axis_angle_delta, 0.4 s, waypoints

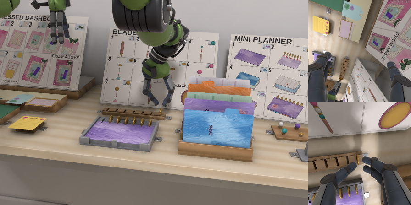R 624 -154 62, 11 -14 -98, 13 -98 15, 13, tips 0 -15 145, 12 15 147, -12 14 147. L 636 217 247, 0 -9 -100, 93 36 -3, 126, tips 0 75 145, 12 -74 147, -12 -74 147. Base. Camera -339 -434 434, 89 28 -35, 31 -95 3

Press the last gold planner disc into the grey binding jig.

right position: 0.0 0.1 -2.1; rotation: -0.04 0.10 -0.99 0.5; thumb: 0.0 0.0 0.0; index: 0.0 0.0 0.0; middle: 0.0 0.0 0.0
left position: 0.0 0.0 0.0
base: 0.0 0.0 0.0
